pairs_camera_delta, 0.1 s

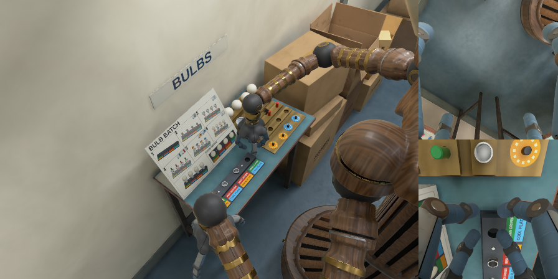R 204 29 1427, 10 61 78, 8 78 -62, 46, tips 0 -33 179, 32 0 179, 0 32 179, -32 0 179. L 34 344 949, 12 61 78, 66 -63 40, 195, tips 0 110 179, 110 0 179, 0 -110 179, -110 0 179. Base. Camera 1219, -11 -61 -78

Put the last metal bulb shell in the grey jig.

R: position x=+30 y=-33 z=+23 rotation rx=+0.1 ry=+0.4 rz=-0.3 grip=+1 thumb thumb_x=+0 thumb_y=-1 thumb_z=+0 index index_x=+0 index_y=+0 index_z=+0 middle middle_x=+0 middle_y=+0 middle_z=+0 ring ring_x=+0 ring_y=+0 ring_z=+0 | L: position x=+0 y=+0 z=+0 rotation rx=-0.1 ry=+0.0 rz=+0.0 | base forward=+0 left=+0 turn_left=+0.0
